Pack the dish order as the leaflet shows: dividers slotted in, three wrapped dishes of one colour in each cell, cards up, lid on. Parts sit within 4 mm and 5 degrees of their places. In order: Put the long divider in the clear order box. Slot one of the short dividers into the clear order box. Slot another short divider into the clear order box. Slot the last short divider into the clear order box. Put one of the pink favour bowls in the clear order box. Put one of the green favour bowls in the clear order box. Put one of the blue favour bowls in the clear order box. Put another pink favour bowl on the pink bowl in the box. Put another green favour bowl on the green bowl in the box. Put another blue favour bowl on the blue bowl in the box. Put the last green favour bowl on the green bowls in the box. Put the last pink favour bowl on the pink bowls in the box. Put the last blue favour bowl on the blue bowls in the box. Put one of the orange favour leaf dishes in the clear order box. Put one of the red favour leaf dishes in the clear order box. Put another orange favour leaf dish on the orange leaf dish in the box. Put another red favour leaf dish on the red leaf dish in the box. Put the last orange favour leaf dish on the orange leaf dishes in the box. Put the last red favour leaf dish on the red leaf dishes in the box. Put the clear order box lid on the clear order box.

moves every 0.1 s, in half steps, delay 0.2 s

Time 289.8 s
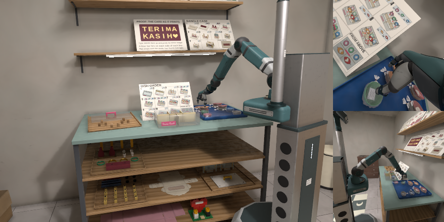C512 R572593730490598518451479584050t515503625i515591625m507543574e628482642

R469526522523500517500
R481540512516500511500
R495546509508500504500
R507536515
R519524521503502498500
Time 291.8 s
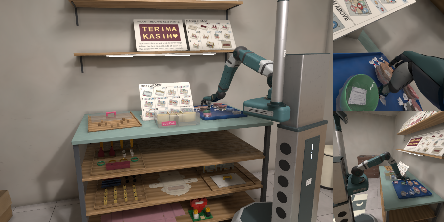C512 R583604743487589543455456578050t515503625i515591625m507543574e629495653

R521500481500502500500
R511494491
R503484500
R498468497494500499500
R496456488488500497500
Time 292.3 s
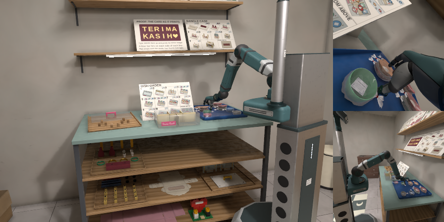C512 R588602740487589543456456578050t515503625i515591625m507543574e631492652

R495462474478498494500
R493478465471498492500
R492490460467498490500
R491494459467500490500
R492494460470500490500
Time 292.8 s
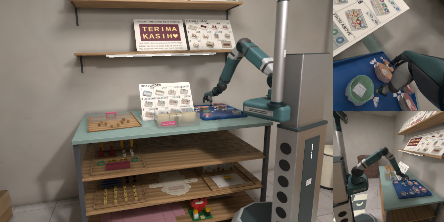C512 R586595734492596527454472584050t515503625i515591625m507543574e632483646

R493494465473500491500
R495496471478500491500
R497498480485500494500
R499500488492500496500
hold
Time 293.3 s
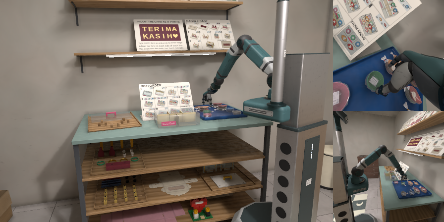C512 R584594724500600503452497588050t515503625i515591625m507543574e632479641

hold
R502500499500500500500
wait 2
R503512498500504503500
R504526499498510507500
R506540501498510507500
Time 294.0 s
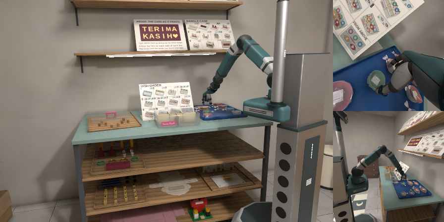C512 R584594724501600501452500588050t515503625i515591625m507543574e631478641

R503550500496508505500
R502546499498506504500
R502534499
R503520498
hold
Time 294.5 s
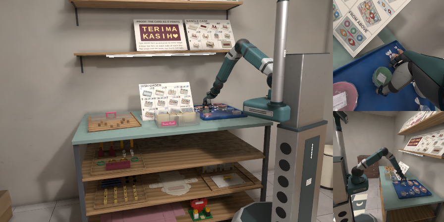C512 R584604724497600498459500591050t515503625i515591625m507543574e629484645

hold
hold
Rt500503500i500495500
hold
R500500497i500495500
Rt500503500i500495500
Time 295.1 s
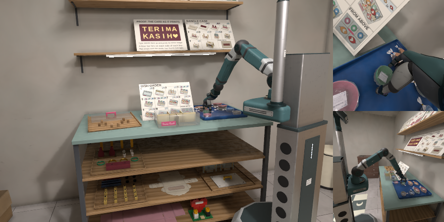C512 R584606724496600498459500591047t515504625i515589625m507543574e629486646

Ri500495500
Rt500503500i500495500
Rt500498500i500499500
Rt500502500i500496500m500500499
Rt501506500i501494500m500500497
hold
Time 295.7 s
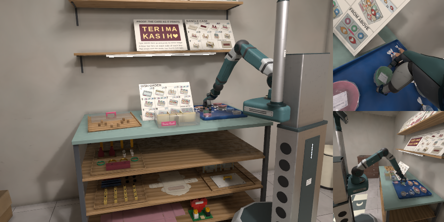C512 R584606724496600498459500591042t515506625i515583625m507543574e629486646

Rt500507500i500494500m500500497
Ri500493500m500500497
Rm500500497
R502492499m500500497
R502476499m500500497
R503454498
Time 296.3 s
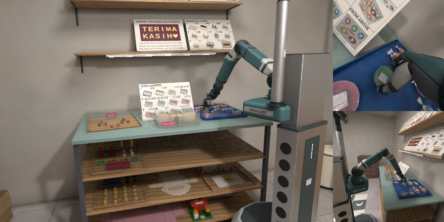C512 R584606724496600498459500591040t515507625i515581626m507543569e629486646

R500432497t501507500i501494499m500501498
R489424489500496500500
R464436472500490500500
R438452459500486500500
R418470449500482500500
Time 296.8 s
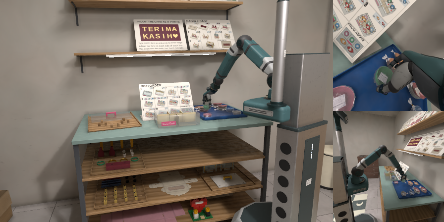C512 R583593723496600499458500591041t515507625i515581625m507544565e631478641

R410484443500480500500
R408490440502478499500
R407492438502478499500
R406494436499480498500
R404494438500480500500
